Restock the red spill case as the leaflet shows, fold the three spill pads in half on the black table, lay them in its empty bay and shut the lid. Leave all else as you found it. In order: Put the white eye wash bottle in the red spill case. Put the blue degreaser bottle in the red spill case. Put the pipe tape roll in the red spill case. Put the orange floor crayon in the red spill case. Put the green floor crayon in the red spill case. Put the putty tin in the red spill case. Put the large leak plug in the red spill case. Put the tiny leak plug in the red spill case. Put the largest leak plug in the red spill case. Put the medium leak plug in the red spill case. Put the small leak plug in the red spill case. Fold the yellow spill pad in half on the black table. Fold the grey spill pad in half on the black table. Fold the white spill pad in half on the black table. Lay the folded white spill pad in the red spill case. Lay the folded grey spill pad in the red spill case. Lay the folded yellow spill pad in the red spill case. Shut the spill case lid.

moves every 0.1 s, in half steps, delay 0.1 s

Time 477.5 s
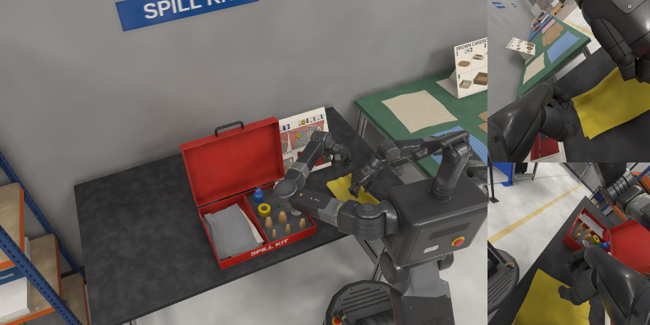C546 R607836526500600500408500462039t515520624i524574625m506574625r490540566l478539560e704798552 L591835565500600499408500462039t515480625i524426625m506426625r490460566l478461559e527798495

R531522510 L529524513
R541530512499500502500 L536530517501500503500i500499500
R545536516498502504500 L542536519501502503500
R547540517 L544540520500502504500
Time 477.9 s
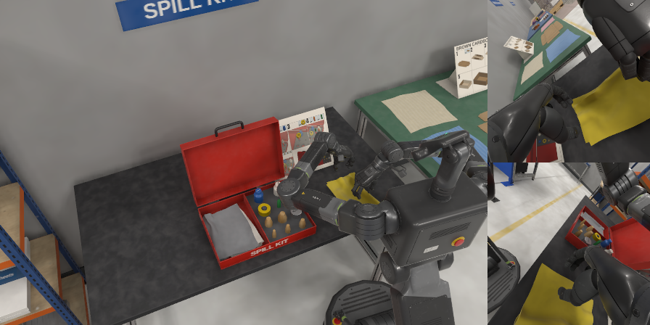C546 R614841529499600499408499462042t515518624i524576625m506575625r490540566l478539560e712801550 L597841568499600499408499462047t515484625i524422625m506422625r490460566l478461559e532800499

R547540517 L545540521
R548540515499500502500 L545540521500500504500
R548540515498500504500 L544540520
R545540516 L541540521501500503500
